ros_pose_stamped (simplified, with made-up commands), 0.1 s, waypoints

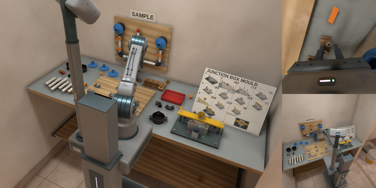R 675 233 888, 8 10 -99, 84 52 12, 34. Base. Camera -770 -467 1868, 74 33 -58, 43 -90 4
pose: {position: {x: 0.6746, y: 0.2326, z: 0.8879}, orientation: {x: 0.485, y: 0.872, z: 0.061, w: 0.011}}
gripper: {position: 0.0338}
base: {forward: 0.0000, left: 0.0000, turn_left: 0.000}

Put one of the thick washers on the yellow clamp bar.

pose: {position: {x: 0.6761, y: 0.2331, z: 0.8847}, orientation: {x: 0.480, y: 0.875, z: 0.061, w: 0.012}}
base: {forward: 0.0001, left: 0.0000, turn_left: 0.000}
